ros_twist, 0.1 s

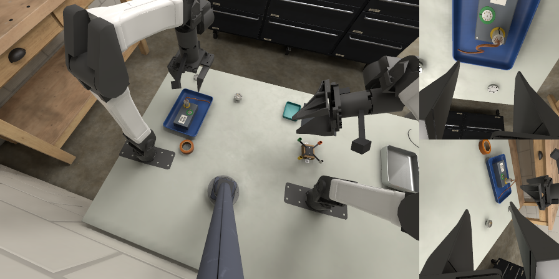R 187 -145 215, -5 84 -55, 11 55 83, 54. L 301 207 130, 6 -1 -100, 10 99 0, 75. Camera -101 16 623, 41 11 -91, 27 -96 0

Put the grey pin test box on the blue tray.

right_twist: {linear: {x: 0.000, y: 0.000, z: 0.000}, angular: {x: 0.00, y: 0.00, z: 0.00}}
right_gripper: {position: 0.054}
left_twist: {linear: {x: -0.004, y: 0.001, z: 0.038}, angular: {x: 0.00, y: -0.19, z: -0.03}}
left_gripper: {position: 0.075}
